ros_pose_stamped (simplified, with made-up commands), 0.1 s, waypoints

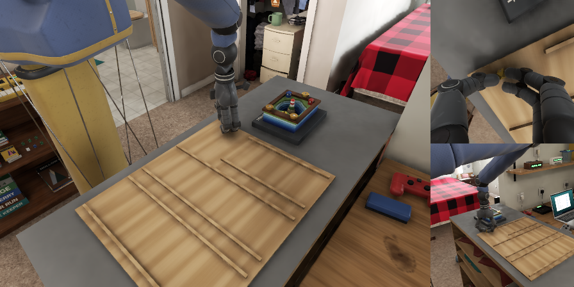R 638 -15 880, 0 1 -100, 68 -74 -1, 6, tips 0 -17 158, 15 14 160, -15 10 160. Camera 953 -728 1438, -35 69 -63, 91 42 -4
pose: {position: {x: 0.6383, y: -0.0147, z: 0.8803}, orientation: {x: -0.932, y: -0.363, z: -0.003, w: 0.005}}
gripper: {position: 0.0062}
thumb: {thumb_x: 0.0000, thumb_y: -0.0169, thumb_z: 0.1585}
index: {index_x: 0.0152, index_y: 0.0135, index_z: 0.1603}
middle: {middle_x: -0.0152, middle_y: 0.0101, middle_z: 0.1596}

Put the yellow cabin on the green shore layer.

pose: {position: {x: 0.6385, y: -0.0148, z: 0.8806}, orientation: {x: -0.929, y: -0.371, z: -0.004, w: 0.004}}
gripper: {position: 0.0000}
thumb: {thumb_x: 0.0000, thumb_y: -0.0099, thumb_z: 0.1555}
index: {index_x: 0.0152, index_y: 0.0075, index_z: 0.1573}
middle: {middle_x: -0.0152, middle_y: 0.0061, middle_z: 0.1576}
